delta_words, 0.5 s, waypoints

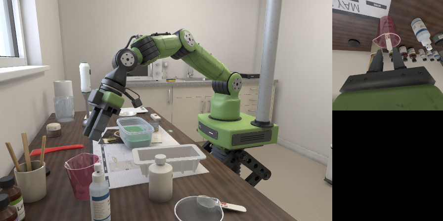R -202 197 583, -37 87 -33, 67 1 -75, 29. Camera 367, 0 22 98, 100 -1 0

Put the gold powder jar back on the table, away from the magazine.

R right 50 up 10 away 120 tipaway 18 ccw 13 tipright 4 open 40
